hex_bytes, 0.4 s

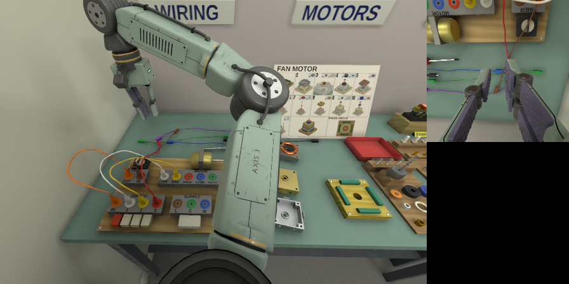R -200 291 449, 8 100 -1, -100 8 5, 19. Base. Camera 503, 0 69 73, 100 0 0

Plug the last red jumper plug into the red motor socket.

67C924BDA7BF4B837BD6F800800800
